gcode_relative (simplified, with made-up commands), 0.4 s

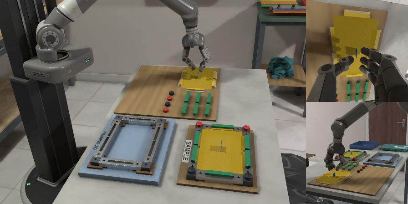R 595 421 87, 15 4 -99, 95 28 15, 18, tips 0 -22 176, 30 19 178, 0 19 178, -30 20 178. Camera 1164 -1023 782, -43 75 -50, 88 48 -5

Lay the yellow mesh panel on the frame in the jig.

G91 G1 X-0.1 Y1.8 Z-6.2 A0.0 B0.0 C0.0 S18.0
